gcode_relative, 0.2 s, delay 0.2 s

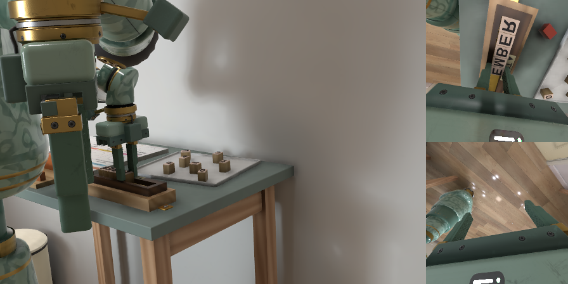R 246 -652 246, 0 0 -100, 0 -100 0, 110. L 302 64 59, 0 -1 -100, 79 61 0, 24. Base. Camera 277 -1081 373, 19 96 -22, 98 -20 -6

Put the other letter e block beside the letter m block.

T2 G91 G1 X0.5 Y-0.4 Z0.3 A0.0 B0.0 C0.0 S35.0
